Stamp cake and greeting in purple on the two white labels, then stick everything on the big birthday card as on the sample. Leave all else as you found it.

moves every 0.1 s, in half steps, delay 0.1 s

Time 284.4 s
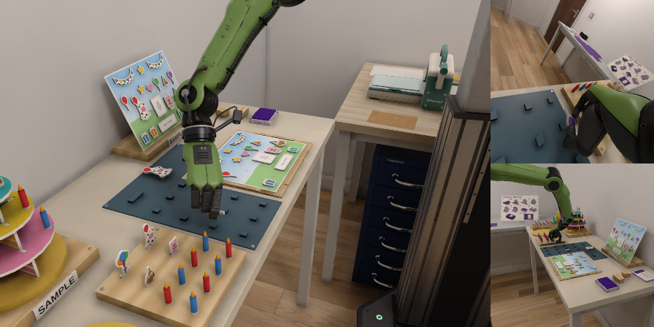C530 R482621408494600495521496402008t518530607i518562608m507545565r490542558e519520457

R500500502 B500500462
B500500448
R499500506 B500500447
B500500457
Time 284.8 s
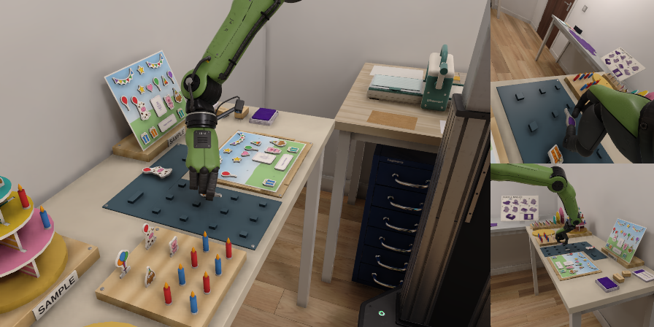C530 R480621427493600495509496401008t518530607i518562608m507545565r490542558e521520468

B500500476
R503498494
hold
R500500496
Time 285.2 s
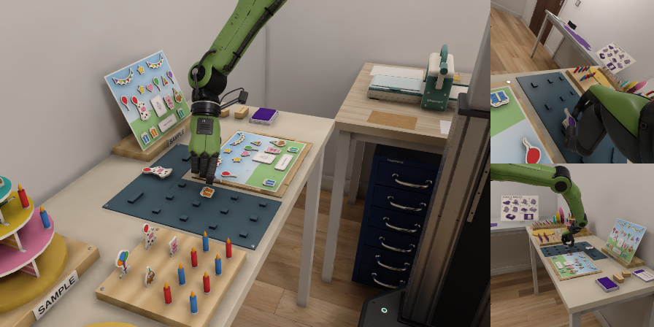C530 R479621438493600496503496400008t518530607i518562608m507545565r490542558e524520479

hold
hold
R502500504
R503498527500496498500
